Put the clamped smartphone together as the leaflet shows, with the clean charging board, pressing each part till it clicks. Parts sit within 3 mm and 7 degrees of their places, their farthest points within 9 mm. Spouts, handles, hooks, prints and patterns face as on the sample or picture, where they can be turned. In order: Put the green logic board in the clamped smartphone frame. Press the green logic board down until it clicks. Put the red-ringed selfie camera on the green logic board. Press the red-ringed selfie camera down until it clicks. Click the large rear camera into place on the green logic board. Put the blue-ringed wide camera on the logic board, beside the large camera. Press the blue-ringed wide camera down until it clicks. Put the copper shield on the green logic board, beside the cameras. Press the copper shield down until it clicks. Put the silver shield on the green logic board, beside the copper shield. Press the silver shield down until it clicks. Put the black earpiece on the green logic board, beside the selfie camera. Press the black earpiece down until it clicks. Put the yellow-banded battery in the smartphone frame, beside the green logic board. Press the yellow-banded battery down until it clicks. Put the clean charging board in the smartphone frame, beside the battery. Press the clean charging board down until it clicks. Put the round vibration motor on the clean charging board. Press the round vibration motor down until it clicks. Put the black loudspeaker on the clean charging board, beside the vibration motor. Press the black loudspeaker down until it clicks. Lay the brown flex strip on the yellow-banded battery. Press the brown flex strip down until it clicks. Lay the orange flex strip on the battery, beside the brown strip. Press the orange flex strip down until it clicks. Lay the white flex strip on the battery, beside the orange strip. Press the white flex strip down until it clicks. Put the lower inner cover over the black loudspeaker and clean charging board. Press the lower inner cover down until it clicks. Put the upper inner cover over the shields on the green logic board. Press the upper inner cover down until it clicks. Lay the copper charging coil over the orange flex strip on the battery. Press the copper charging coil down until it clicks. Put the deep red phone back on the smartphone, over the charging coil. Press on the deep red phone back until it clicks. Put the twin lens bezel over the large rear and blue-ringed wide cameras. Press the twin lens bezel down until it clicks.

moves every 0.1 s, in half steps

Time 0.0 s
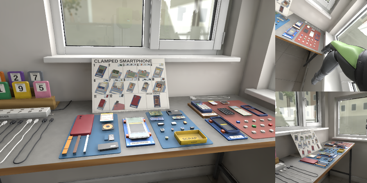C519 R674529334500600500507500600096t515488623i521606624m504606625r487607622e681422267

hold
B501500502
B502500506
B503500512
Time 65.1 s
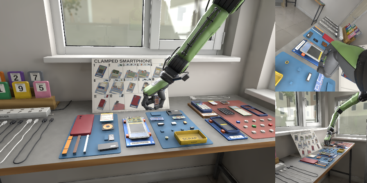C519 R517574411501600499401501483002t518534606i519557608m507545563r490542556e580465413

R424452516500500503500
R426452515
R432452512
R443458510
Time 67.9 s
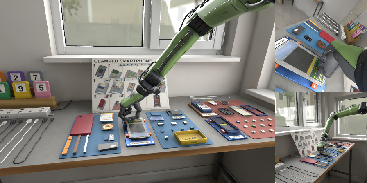C519 R494591416500600500401500483002t518534606i519557608m507545563r490542556e561485417

hold
hold
Rt500503499i500497499r500501500
Rt500501500i500499500r500501500
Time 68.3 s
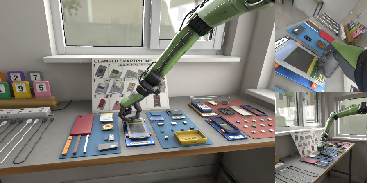C519 R494591415500600500401500483002t518534606i519557608m507545563r490543556e561485417

Rt500499500i500501500r500499500
Rt500497500i500503500r500499500
Rt500496501
Rt500498500i500504500m500500502r500500501
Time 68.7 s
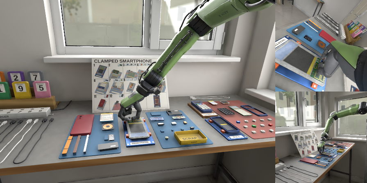C519 R494591415500600500401500483006t518531606i518560608m507545563r490542556e561485417

Rm500499506r500499505
Rt500501500i499502500m500498507r500498506
Rm500499507r500498506
Rm500500505r500500505
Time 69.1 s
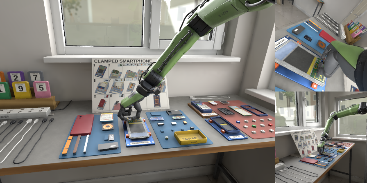C519 R494591415500600500401500483006t518532606i518563608m507543571r490540563e561485417

Rm500500502
R500496500m500501502
R500486500r500500501e500486500
R500470500e500470500
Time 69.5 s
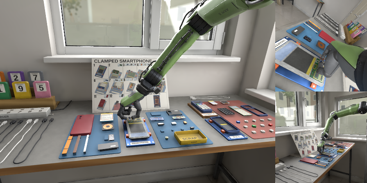C519 R494590416500600500401500483006t518532606i518563608m507544574r490541566e561484417

R501456498e497458500
R503452500e497454500
R503458500e503460500
R503474500e504476501
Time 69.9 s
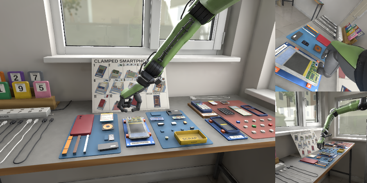C519 R495580416500600500401500483006t518532606i518563608m507544574r490540566e561475417

hold
hold
hold
hold
hold
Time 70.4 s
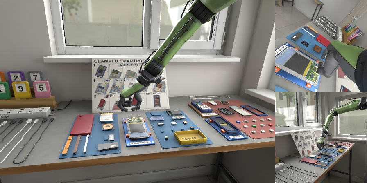C519 R495580416500600500401500483006t518532606i518563608m507544574r490540566e562474417

Rt502501501i500502501m500500501
Rt522512502i498515508m499500513r500499505
Rt540528496i500547508m497523542r499506530
Rt543544483i503569493m497573546r495544553
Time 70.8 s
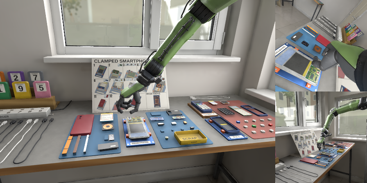C519 R495580416500600500401500483006t540543609i516583617m505546594r488539577e562474417

Rt524552471i510559481m499603514r495590535
Rt499547468i509532481m501579487r496591502
Rt487530480i506511490m501535481r495555481
Rt493511490i501499501m500510491
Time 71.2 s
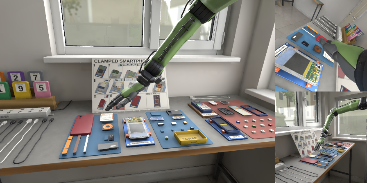C519 R495580416500600500401500483027t559603573i526643598m504648607r484638605e562474417

Rt500493506i495479518m499487509r498501498
Rt497478514i491448529m499440519r501460517
Rt485466514i492422522m501404491r505415502
Rt471458504i497430507m503418457r507412465
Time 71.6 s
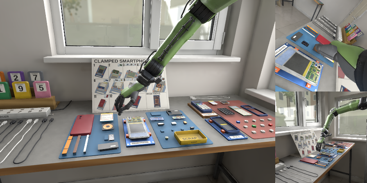C519 R495580416500600500401500483000t553583587i517591628m503584623r485592620e562474417

Rt469462494i501458497r505449449
Rt479477494i501484497r502486464
Rt491489497i500495499m500498493
Rt496496499m500500495r500499495
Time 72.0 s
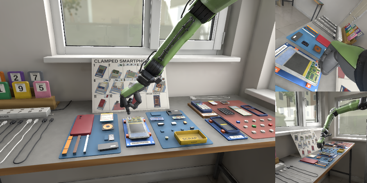C519 R495580416500600500401500483000t523546582i517550625m506543577r490540568e562474417

R500500503t498498499
R505502506
R507504508t499499499
Ri500499500
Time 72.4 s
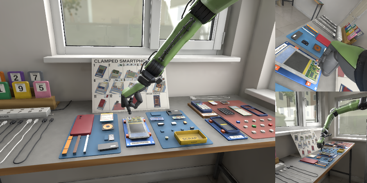C519 R496580417500600500401500483000t521544581i517549625m506544574r490540566e562474417

hold
hold
R500504500
R500514500e500514500
R500528500e500528500
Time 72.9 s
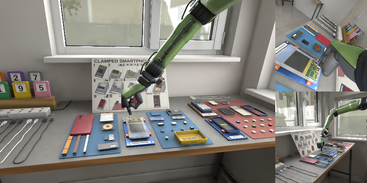C519 R496581417500600500401500483000t521544580i517548624m506544574r490540566e562476417

R500532500e500532500
R498524499e500524500
R498510499
R503504500i500502501
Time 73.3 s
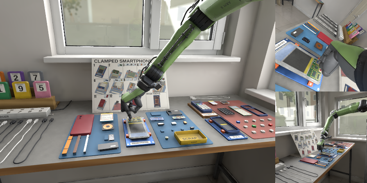C519 R495586417500600500401500483000t521544580i518545623m506544574r490540566e562480417

Ri499504501
hold
hold
Ri499503501
R503502500i499504501
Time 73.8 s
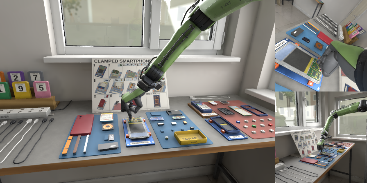C519 R495586417500600500401500483000t521543580i518545623m506544574r490540566e562480417

R503494500e503492500
R503480500e503478500
R501464498e500464500
R501452498i500502501e496454499
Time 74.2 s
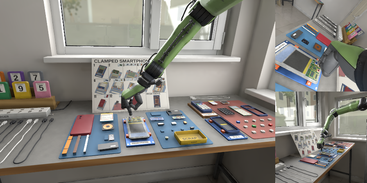C519 R495581417500600500401500483000t521543580i518546624m506544574r490540566e562476417

R501444498e490446500
R501442498e489446502
R503448500e494452501
R504450501503502502500e497454500
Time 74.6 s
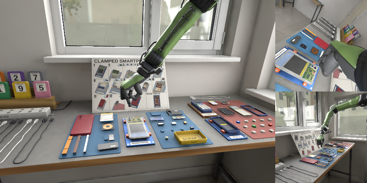C519 R495571417501600499402501483000t521544580i518547624m506544574r490540566e561465417

R506450499e500456500
R504448498e498454499
R504448498e498454499
R504450498e500456500
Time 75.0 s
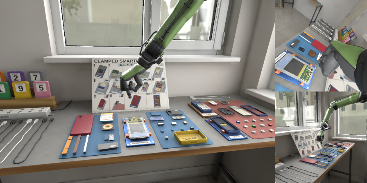C519 R495560417501600500401501483000t521544580i518547624m506544574r490540566e561455417

R504450498e500456500
R504448498e500456500
R504450498e500456500
R504458498e508464499
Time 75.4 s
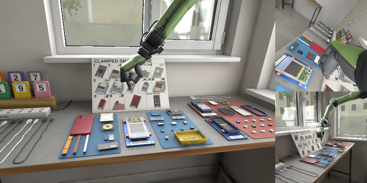C519 R495551417501600500401501483000t521544580i518547624m506544574r490540566e561445417

R503472500e511476498
R502488501e506490499
hold
hold
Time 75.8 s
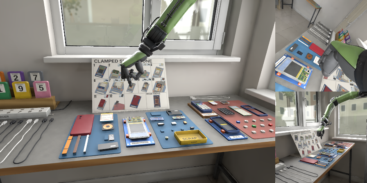C519 R496548417500600500401500484000t521544580i518547624m506544574r490540566e562442417

hold
hold
R501498498
Rt500501506i499508502
Rt498494527i497526505
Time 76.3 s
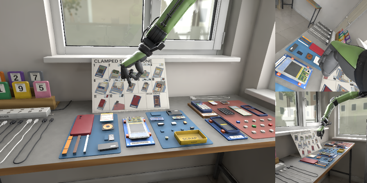C519 R496548417500600500401500484000t521544585i517551625m506544574r490540566e562442417

Rt496471542i497545502
Rt495452535i498549498
Rt497456516i500535495
Rt498471500
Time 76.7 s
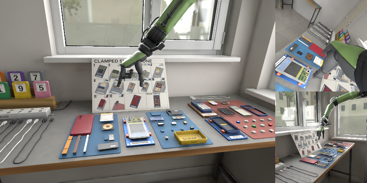C519 R496548417500600500401500484061t516497625i515602625m506544574r490540566e562442417

Rt499486497
hold
Rt500506501i500497501
R511508498t500515501i500489502
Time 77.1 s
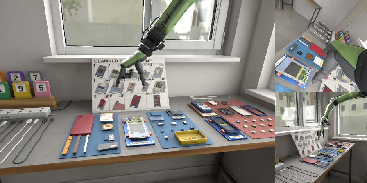C519 R496548417500600500401500484066t515493624i515604624m506544574r490540566e562442417

R526518499499500502500i500485501
R540528500t500510496i500486496
R550536500499500504500t500509491i500489490
R556542499t501511483i501488483
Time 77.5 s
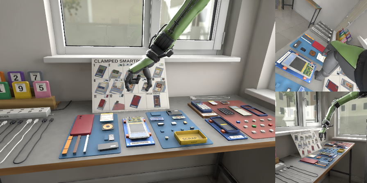C519 R505555417498600499401498484039t515509618i515583618m506544574r490540566e570448415

R557542500500500503500t501509486i501490487
R554540500t500511491i501490493
R554540500499498502500t500510497i501490499
R556540499498498503500t501511499i501488500
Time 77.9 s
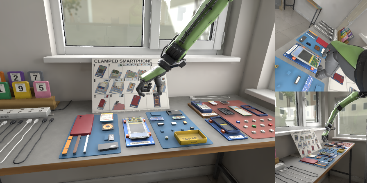C519 R517564417496600499402496483019t516523607i517569608m506544574r490540566e580456412

R557540500499500504500t501508500i500495500
R557536500t501506500i501495500
R560536500500500503500
R560534500500500503500t500495499i501497499
